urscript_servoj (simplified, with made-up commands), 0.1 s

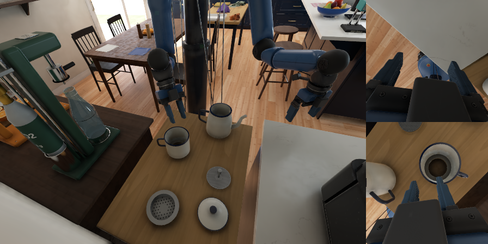R joints 11 -2 124 13 -96 -24, 488 -241 141, 44 14 -89, 30 -95 0, 38. L joints 4 24 85 0 -110 -4, 574 250 101, 0 0 -100, 0 -100 0, 94. Torso joints 785. Base. Camera 961 -290 582, -70 10 -70, 21 98 -7
right: servoj([0.1854, -0.0386, 2.1591, 0.2237, -1.6830, -0.4154])
right: rq_move(151)
left: servoj([0.0682, 0.4220, 1.4911, 0.0004, -1.9138, -0.0680])
left: rq_move(0)
set_torso([0.785])
set_base([0.000, 0.000, 0.0000])

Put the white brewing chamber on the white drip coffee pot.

right: servoj([0.1901, -0.0432, 2.1654, 0.2272, -1.6835, -0.4185])
left: servoj([0.0662, 0.4169, 1.5031, -0.0008, -1.9185, -0.0665])
set_base([0.011, 0.006, 0.0102])
